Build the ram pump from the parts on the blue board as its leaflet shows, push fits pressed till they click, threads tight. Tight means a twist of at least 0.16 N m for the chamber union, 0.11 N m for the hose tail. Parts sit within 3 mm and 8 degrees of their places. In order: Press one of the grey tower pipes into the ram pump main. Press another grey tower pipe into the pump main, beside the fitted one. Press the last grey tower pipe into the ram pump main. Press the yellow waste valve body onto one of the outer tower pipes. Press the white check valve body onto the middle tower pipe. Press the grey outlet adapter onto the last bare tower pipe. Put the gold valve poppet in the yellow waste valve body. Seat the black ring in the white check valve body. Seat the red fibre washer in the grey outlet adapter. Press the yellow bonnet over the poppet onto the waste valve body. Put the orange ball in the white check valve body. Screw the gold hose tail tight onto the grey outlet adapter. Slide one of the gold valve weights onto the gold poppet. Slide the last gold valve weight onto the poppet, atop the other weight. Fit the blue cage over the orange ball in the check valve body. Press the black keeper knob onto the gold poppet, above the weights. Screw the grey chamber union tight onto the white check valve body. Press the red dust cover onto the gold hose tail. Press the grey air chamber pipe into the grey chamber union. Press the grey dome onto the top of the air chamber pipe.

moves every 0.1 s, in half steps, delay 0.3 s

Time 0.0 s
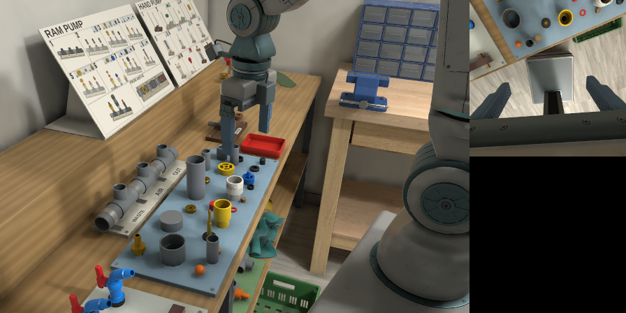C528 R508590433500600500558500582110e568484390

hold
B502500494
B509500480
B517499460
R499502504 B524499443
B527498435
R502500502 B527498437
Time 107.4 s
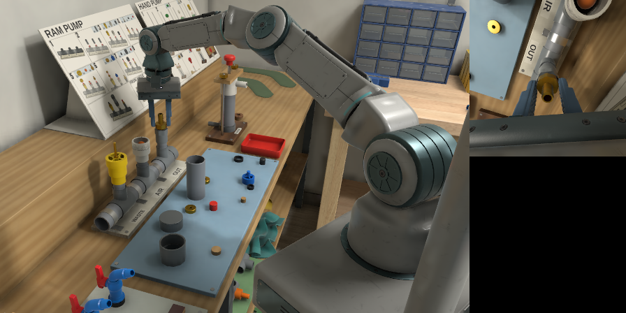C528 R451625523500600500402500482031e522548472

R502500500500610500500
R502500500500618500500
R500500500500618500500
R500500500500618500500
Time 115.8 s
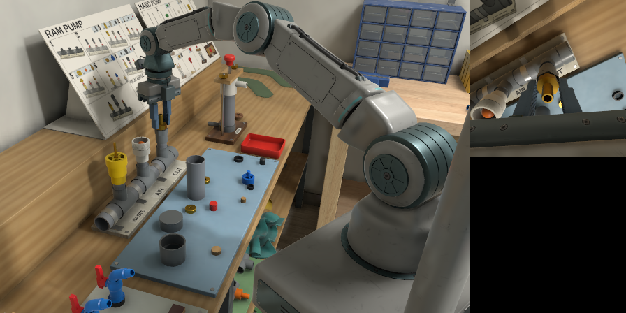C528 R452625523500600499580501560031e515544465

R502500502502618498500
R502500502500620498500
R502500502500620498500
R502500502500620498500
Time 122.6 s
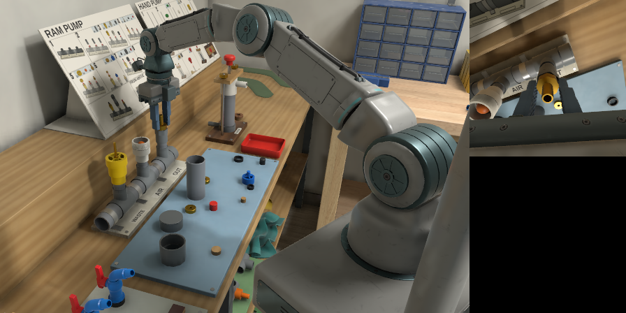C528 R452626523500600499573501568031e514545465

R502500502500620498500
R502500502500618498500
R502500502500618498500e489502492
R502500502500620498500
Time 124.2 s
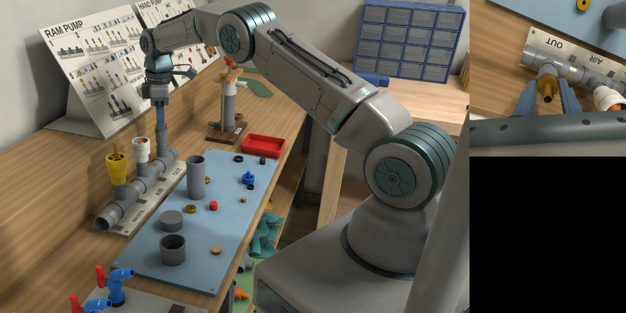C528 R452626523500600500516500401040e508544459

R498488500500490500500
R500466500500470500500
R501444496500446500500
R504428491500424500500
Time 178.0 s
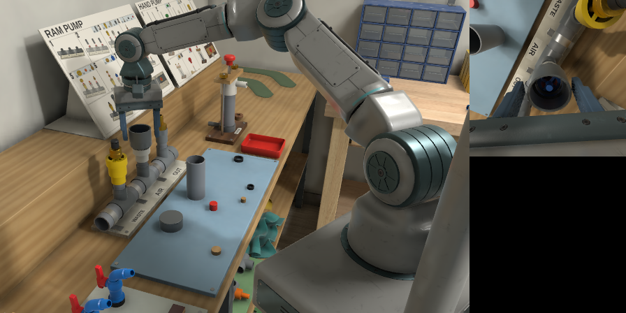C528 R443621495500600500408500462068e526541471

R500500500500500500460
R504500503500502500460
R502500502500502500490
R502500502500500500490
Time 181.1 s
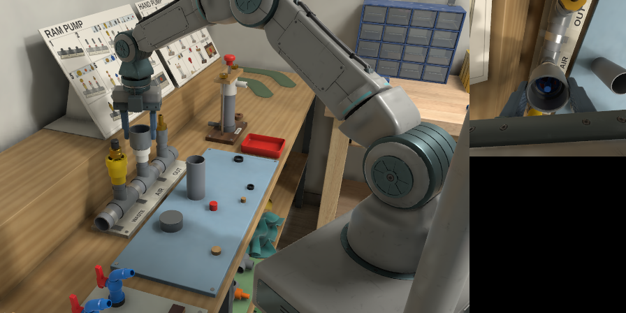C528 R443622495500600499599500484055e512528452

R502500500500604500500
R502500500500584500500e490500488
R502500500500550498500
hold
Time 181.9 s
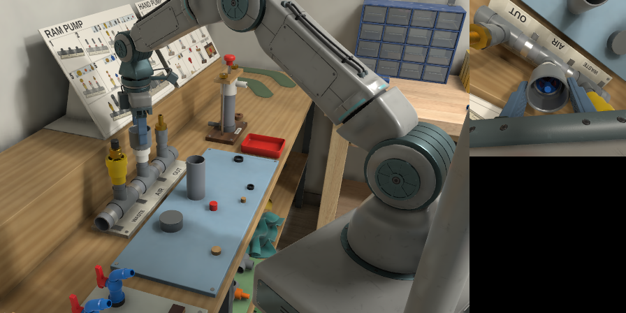C528 R443622495500600500538500407055e508528447

hold
R500498500500500500500
hold
R500500500500476500500
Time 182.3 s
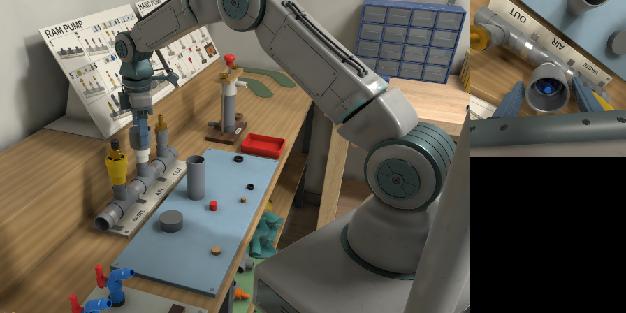C528 R444622496500600500538500407068e508527447

R500500500500434500500
R500500500500402500500
R500500500500390500500
R500500500500388500500
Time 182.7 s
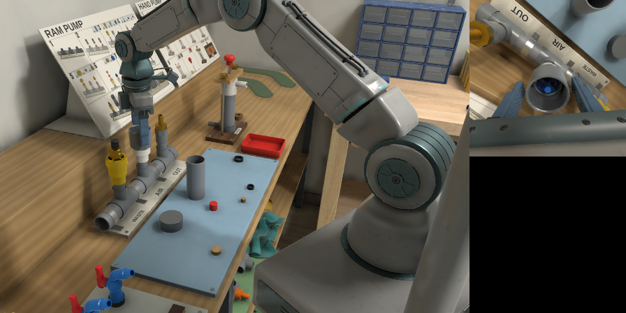C528 R443622496500600500555500416068e509527448

R500500500500388500500
R500500500500388500500
R502500500500388498500e519508528
R502500500500388498500
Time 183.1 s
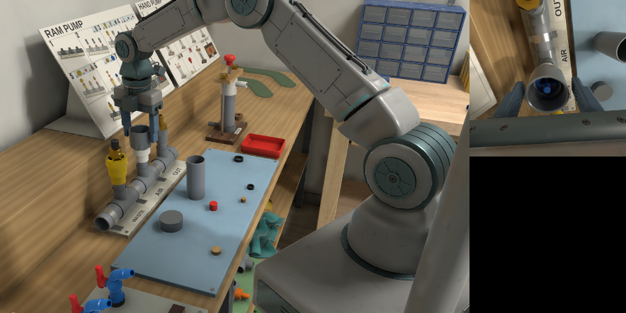C528 R443622495500600500598500479068e512528452

R500500500500388500500
R500500500498388500500
R500498500498388500500
R500500500500388500500
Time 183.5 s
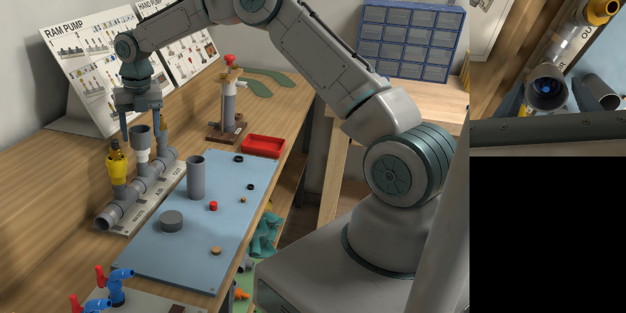C528 R443622495500600500584500555068e516530457

R500500500500388500500
R500500500500388500500
R500500500500388500500e518516524
R502500500500388500500
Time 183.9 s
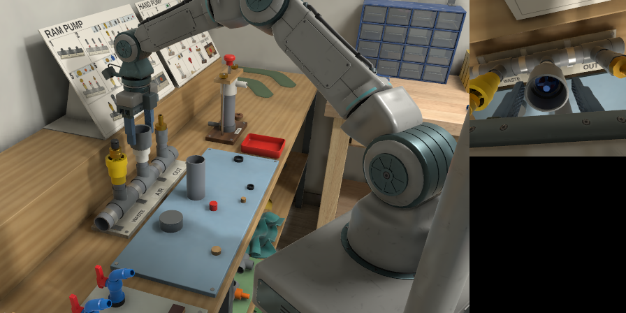C528 R443622495500600500520500598068e518532461

R502500500500388500500
R500500500500388500500
R500502500500388500500
R500500500500388500500
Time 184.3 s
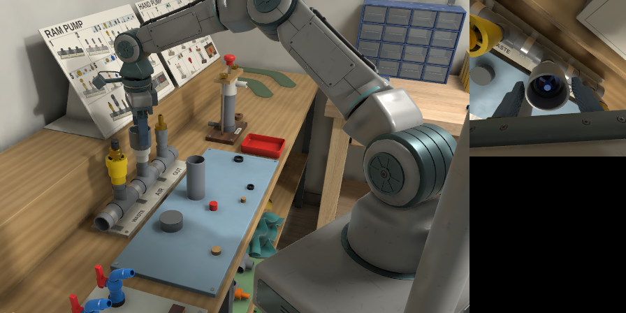C528 R443621495500600500445500583068e522535465

R500498500500388500500e512520521
R500500500500388500500
R500500500500388500500
R500500500500410500500
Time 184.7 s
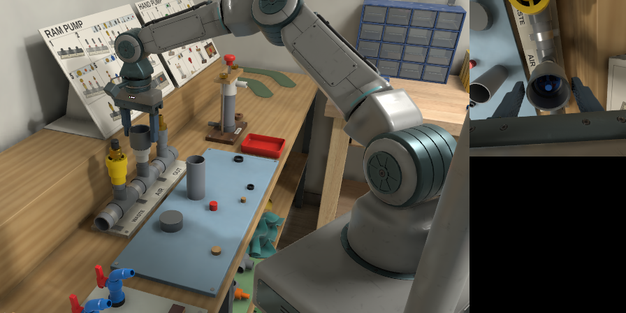C528 R443621495500600500402500520068e524538469

R500500500500452500500
hold
hold
R500500498500502500460
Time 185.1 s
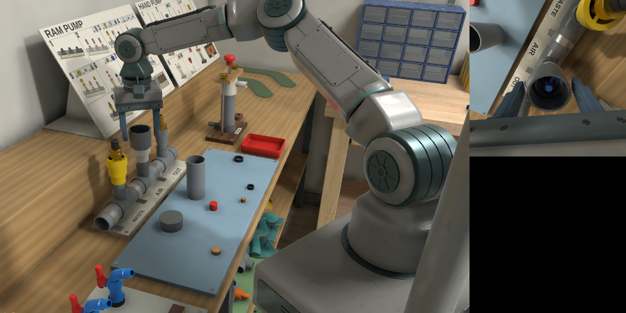C528 R443621495500600500408500461068e526541471

R500500498500502500460
R502500500500500500460
R504500501500500500490
R502500500500500498490
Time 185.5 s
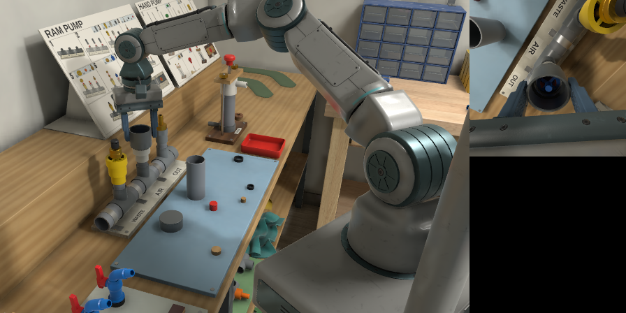C528 R443622495500600500408500461055e526541471

R502500500500500500490
hold
hold
hold
hold
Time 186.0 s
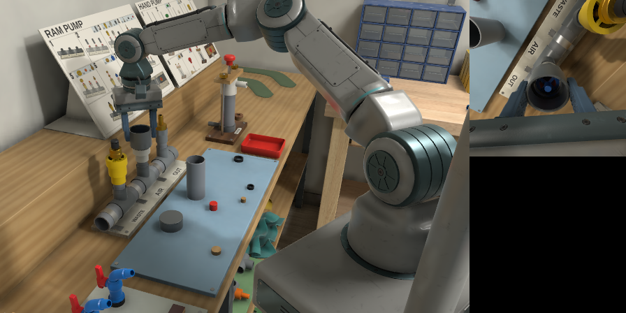C528 R443622495500600500408500461055e526541471

R504500501500544498500
R504500501500588498500
R504500501500612500500e492486488
R502500500500614500500
R502500500500614500500
R502500500500614500500
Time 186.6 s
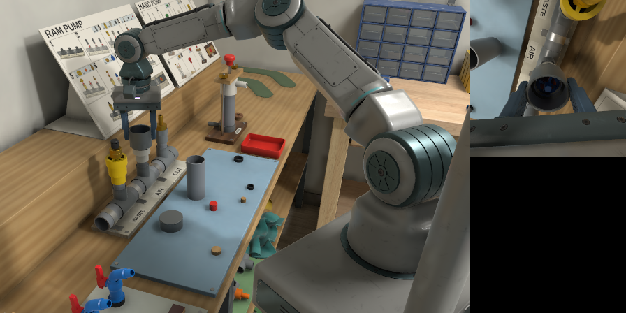C528 R443622495500600500400500507055e525538469

R502500500500614500500
R502500500500614500500
R502500500500614500500
R502500500500614500500e489488484
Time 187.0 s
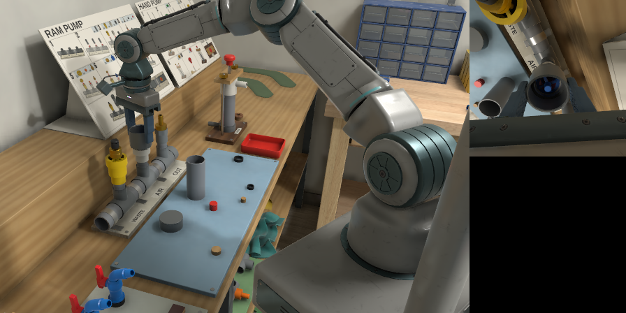C528 R443622495500600500435500576055e522535466

R502500500500614500500
R502500500500614500500
R502500500500614500500
R502500500500614500500
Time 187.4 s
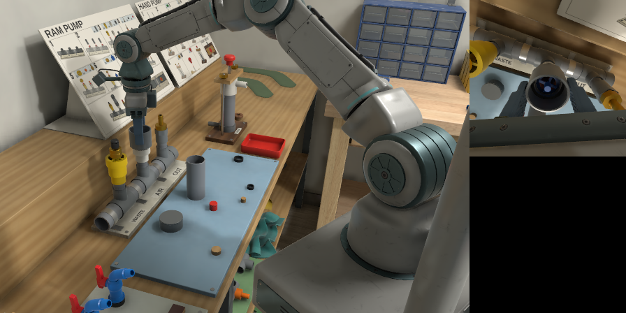C528 R443622495500600499508501600055e519533462

R502500500500614500500
R502500500500614500500
R502500500500614500500e487492481
R502500500500612500500
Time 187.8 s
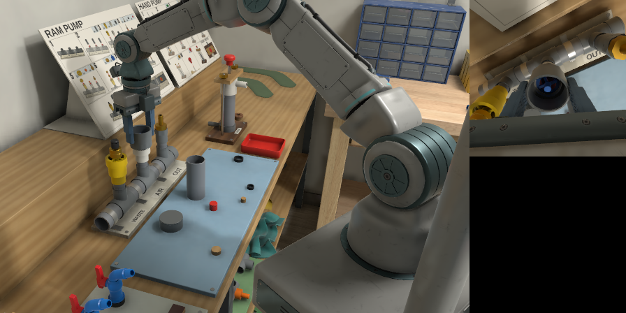C528 R443622495500600499576500565055e516530457

R502500500500612498500
R502500500500614498500
R502500500500614500500
R502500500500614498500
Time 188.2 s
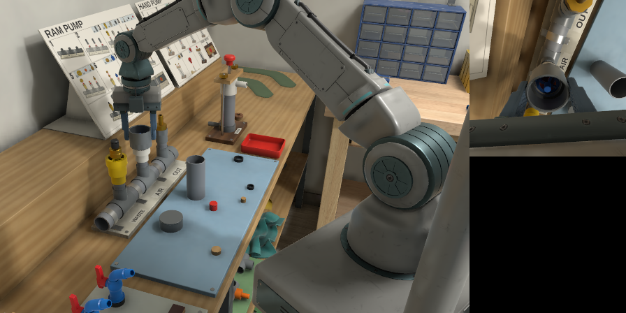C528 R443622495500600499600500492055e513529453

R502500500500614498500
R502500500500606500500
R502500500500568498500e492500490
R502500500500530498500
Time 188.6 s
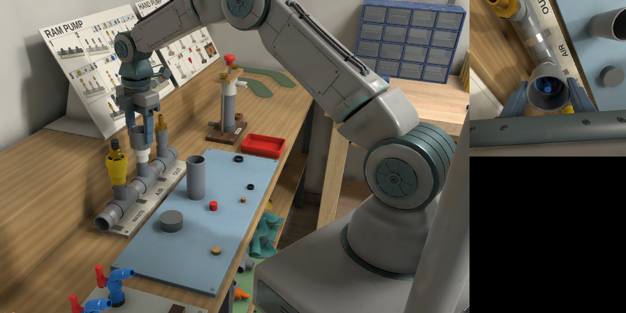C528 R443622495500600499564500423055e509528448

hold
hold
R502500500500506500515
hold
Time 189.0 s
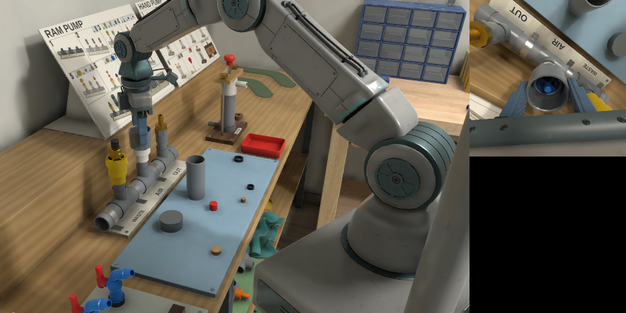C528 R443622495500600500540500409055e508528447

hold
hold
R500496500500500500500
R502478498500490500500
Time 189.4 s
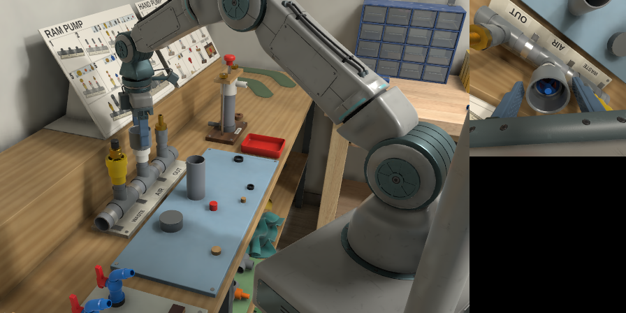C528 R443622496500600500539500408070e508528447

R505456497500476500497
R518430491500458500500
R534422484500442500490
R560446473500434500500
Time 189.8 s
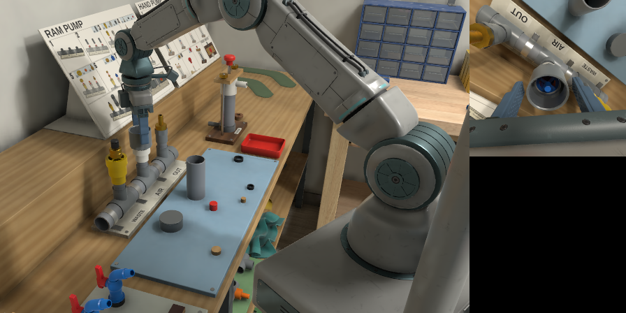C528 R444618495500600500545500411067e509526446

R580486464498430500489
R589524460498430498500
R587544461500430500491
R585556461500430500500
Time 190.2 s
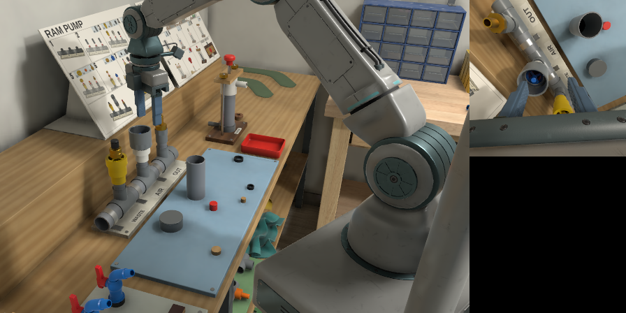C528 R454608490500600500579500438046e520513444

R584560463498430500500
R580564464498430498500e542488516
R578568466500430500500
R569574468500430500500
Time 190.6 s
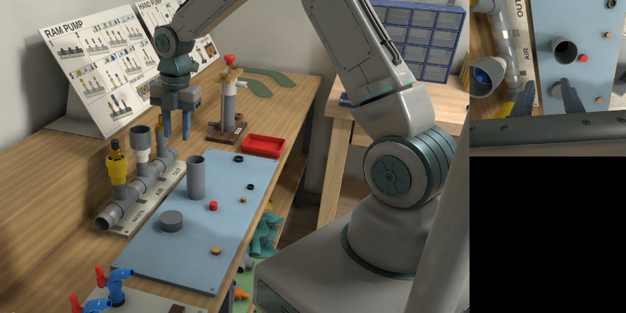C528 R472618483500600500599500483037e531506443

R562582473500430500500
R545590478498432498500
R533590486498438500500
R518574491500452500500
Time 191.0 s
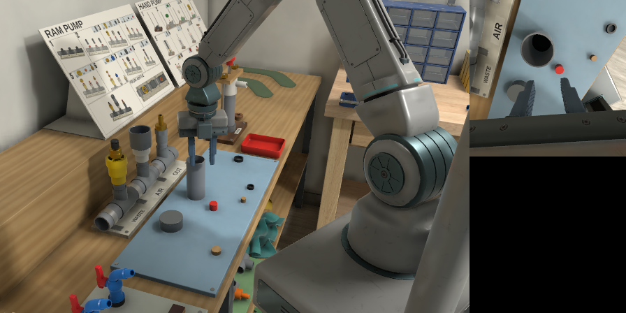C528 R486633476500600500595500532037e536507448

R511554498500468500500
R502528498
R500510500500496500500
hold
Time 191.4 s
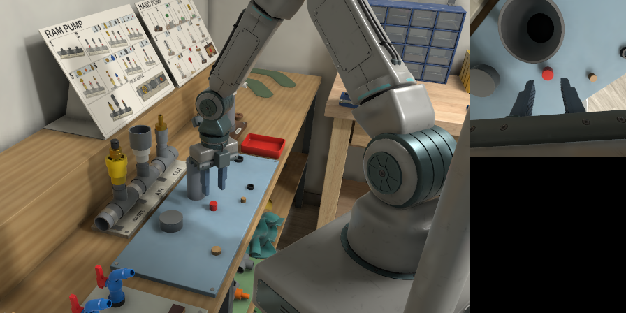C528 R491648474500600499578500563037e533514456

hold
R498522502
R498544502
R498550502
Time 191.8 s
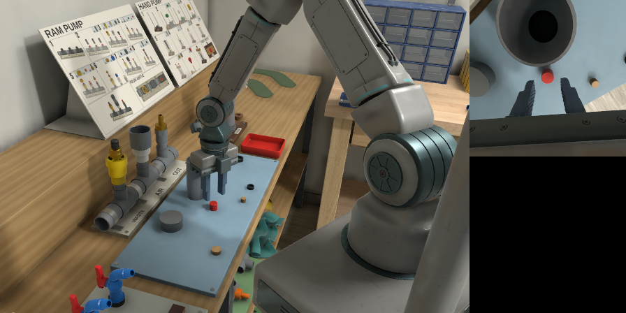C528 R491649474500600499576500565037e533515456

R500538502
R502522500
hold
hold
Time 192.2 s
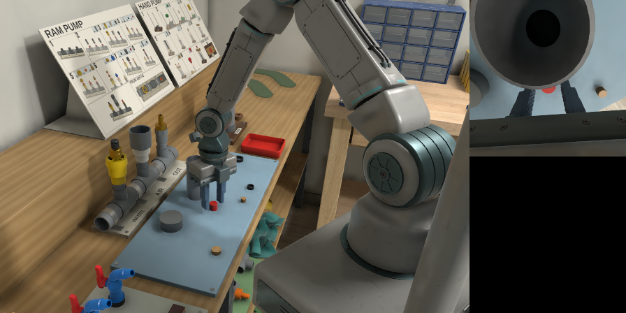C528 R491658474500600499576500564037e528521459

R500500500500500500463
R500500500
hold
hold
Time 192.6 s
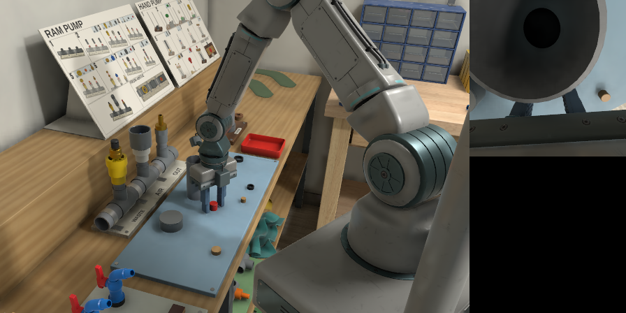C528 R491659475500600499577500564031e528521459

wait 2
R500476500
R500448500
R498416502500498500500e547448478
R497398504500494500500e558442474
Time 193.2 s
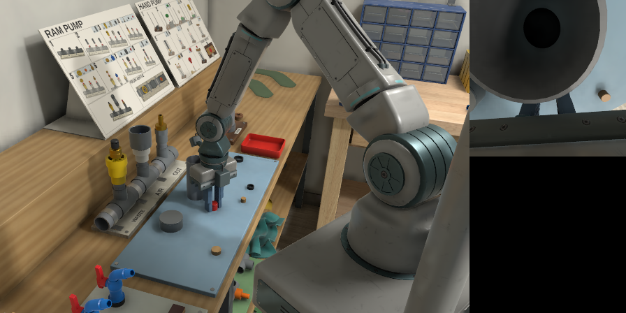C528 R491659475500600499577500564020e528520459

R491388515500492500500e558444472
R483390523500492500500e548456472
R469398537500492500500e534474484
R458410551500490500500
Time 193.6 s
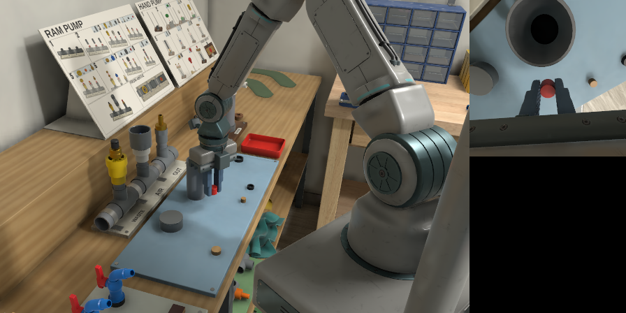C528 R490641475500600500575500566020e539509453

R447428567498490500500
R438448580498492500500
R431468587500492500500
R428480590502490500500
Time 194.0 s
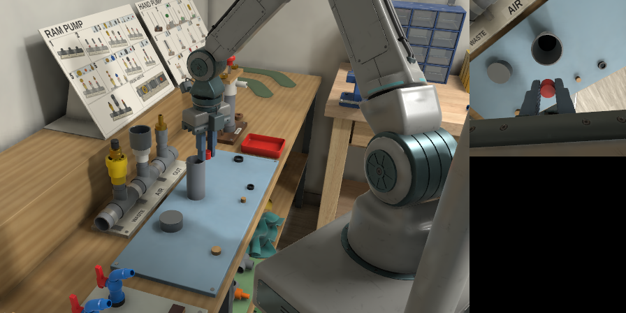C528 R484621483500600500570500571020e543506452

R428486590502490500500
R428488592500492500500
R428488590500492500500
R433488585502492500500
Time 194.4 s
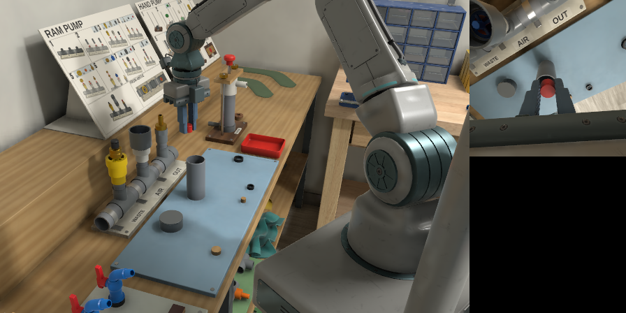C528 R469615501500600499566500575020e535518461

R446490569502494500500
R462492550502496500500
R479496526
hold
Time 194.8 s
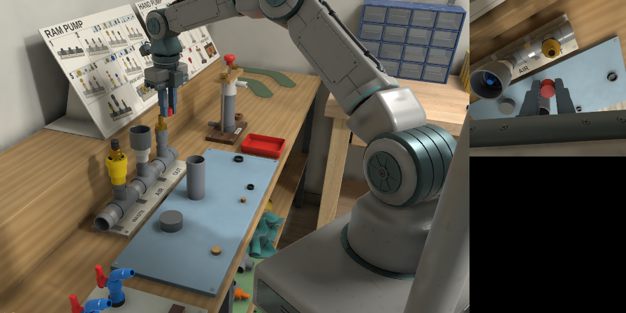C528 R457613516501600499562501579020e526532466

hold
hold
hold
R500516500
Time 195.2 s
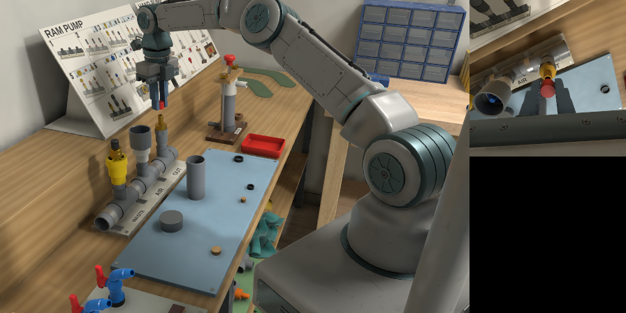C528 R451612523501600499560500580020e519542467

R502530500
R502538500
R500530500
R500528500
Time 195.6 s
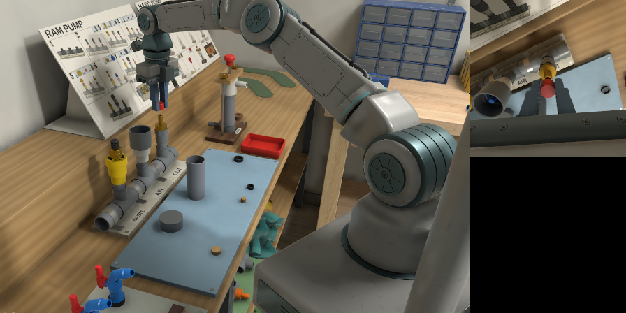C528 R452615523501600499560500580020e519543468

R502530500
R502530500
R502528500
R502528500
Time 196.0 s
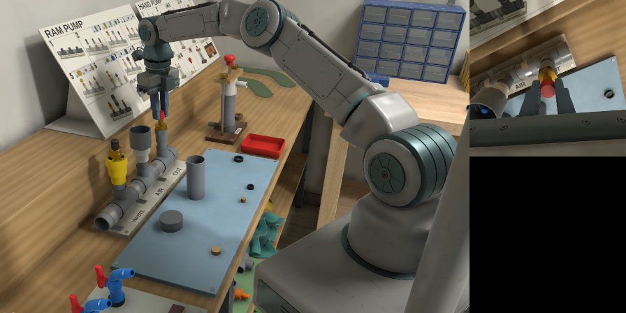C528 R451620523500600499560500580020e519545469

hold
hold
R502512500
R502498500
R502494500
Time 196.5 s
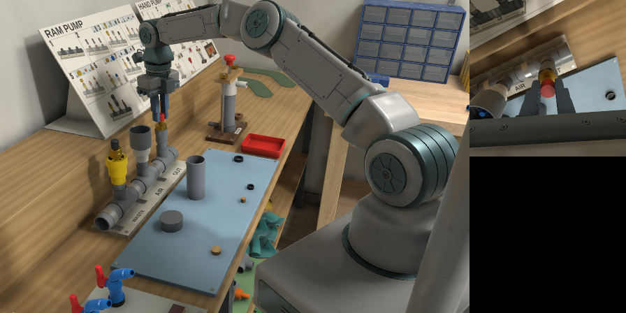C528 R451620523500600500560500580020e519545469

hold
hold
R502494500500500500515
hold
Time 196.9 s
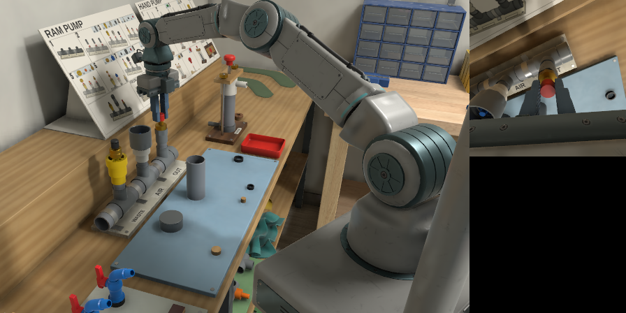C528 R451620523500600499560500580020e519545468

hold
hold
R498498498
R501480496
R506462491500500500506e515476499
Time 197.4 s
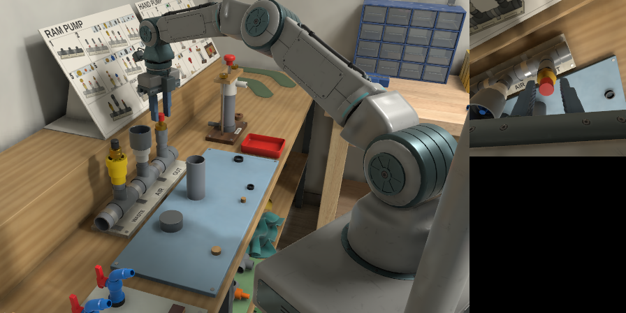C528 R452619523500600499561500580035e519544468

R527464466
R550482440500500500518
R564500421
R565512415500500500506
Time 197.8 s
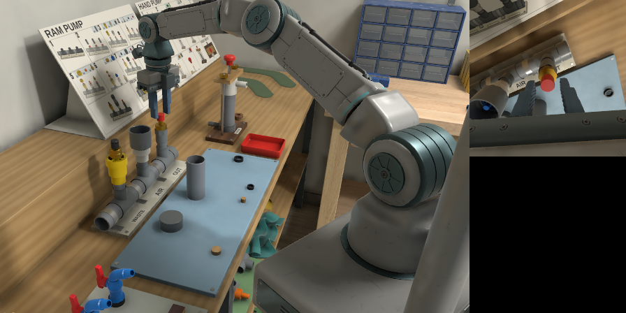C528 R452615522500600500560500580041e522538468

R565522417
R567528417
R564534422
R556540429
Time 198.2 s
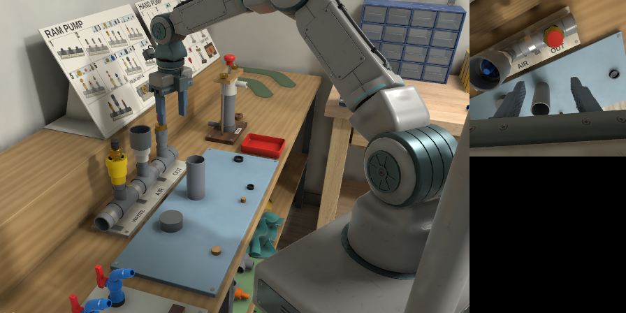C528 R465615506500600500560500580065e535519462

R538542450
R522538472
R508524489
R503510496
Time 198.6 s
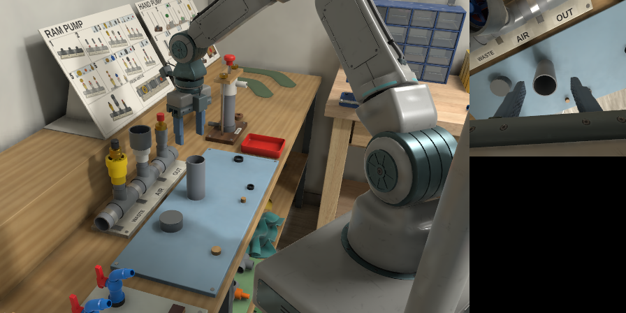C528 R477623491500600500561500580065e540511457

hold
hold
hold
R500518500e500512510
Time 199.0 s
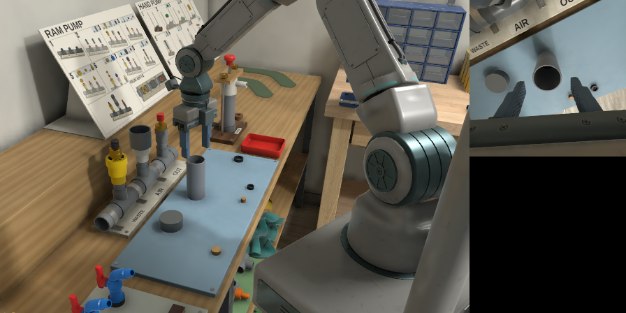C528 R479627489500600500561500580065e539512457

R498536500
R498550500
R498550500
R500542500
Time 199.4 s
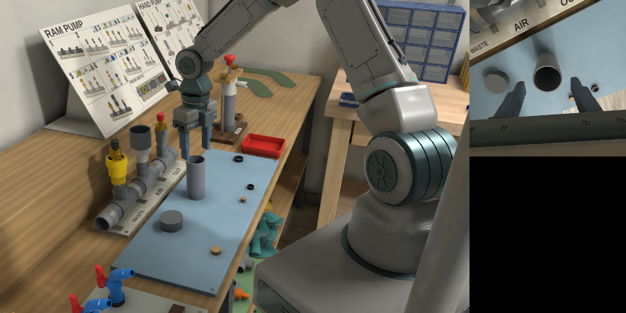C528 R479630489500600500561500580065e539514459

R502532500
hold
R502506500
R500500500
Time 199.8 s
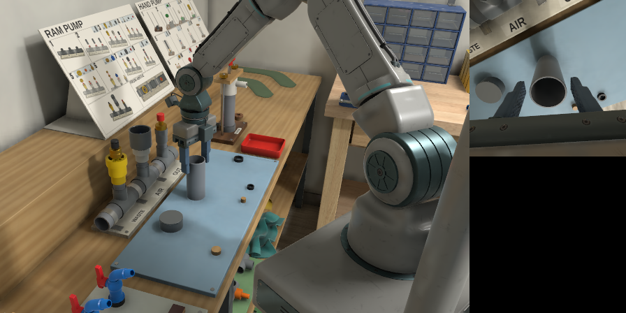C528 R478639489500600499561500580065e536518461

R500500500500500500460
R500500500500500500460
R500500500500500500460
R500500500500500500490
R500500500500500500490
